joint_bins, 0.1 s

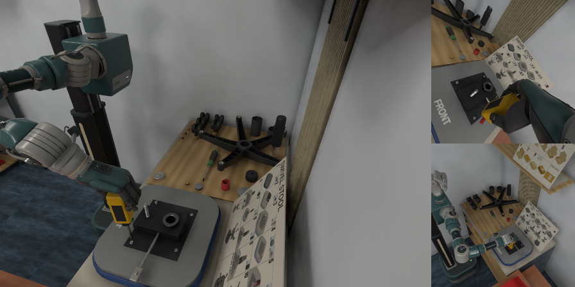R joints 68 105 -76 100 115 -49 -41, 410 -502 955, 4 -5 -100, 90 44 1, 34, tips 26 23 124, 20 74 126, 4 71 126, -13 69 121, -28 87 110. Torso joints 666. Base. Camera 741 -842 1429, -20 80 -57, 97 25 2

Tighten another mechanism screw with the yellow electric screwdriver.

128 128 128 127 128 128 127 51 128 128 128 128 127 128 128 128 128 128 128 128 128 128 128 128 128 128 128
